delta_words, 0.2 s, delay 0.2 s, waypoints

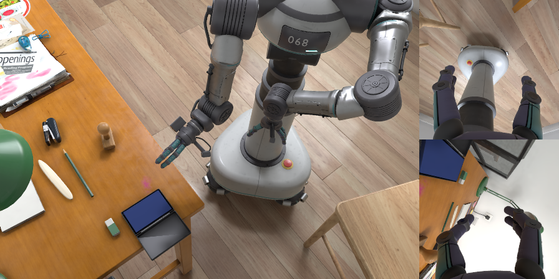R -84 725 381, -69 22 -69, 24 -83 -50, 40, tips 0 -26 96, 8 25 97, -8 26 97. L 189 890 548, 0 100 0, -98 0 17, 83, tips 0 50 96, 8 -49 97, -8 -49 97. Camera 1577, 3 86 52, 100 -3 0

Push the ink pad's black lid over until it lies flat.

R right 19 up 4 near 19 tipnear 7 cw 4 tipright 3 open 1t500499500i500500500m500500500 L away 1
